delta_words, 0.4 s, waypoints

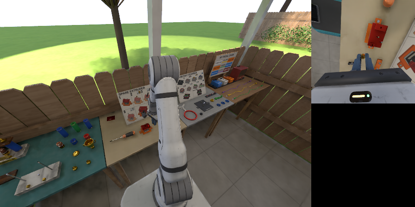R -12 673 544, 0 100 -2, -70 1 71, 12. Base. Camera 768, 0 65 76, 100 0 0

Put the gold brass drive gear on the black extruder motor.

R left 67 up 2 near 2 cw 3 close 11 B500500500
